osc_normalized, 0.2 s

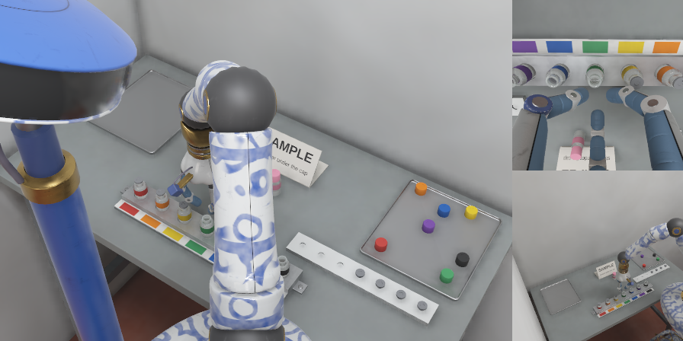R 369 310 100, 0 0 -100, 51 86 0, 26, tips 0 -21 146, 18 10 146, -18 10 146. Base. Camera -327 -278 1134, 57 39 -72, 55 -83 0

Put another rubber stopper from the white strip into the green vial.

[0.059, -0.279, -0.017, 0.003, -0.002, -0.020, 0.64, 0.000, 0.000, 0.000, 0.000, 0.000, 0.000, 0.000, 0.000, 0.000, 0.000, 0.000, 0.000]
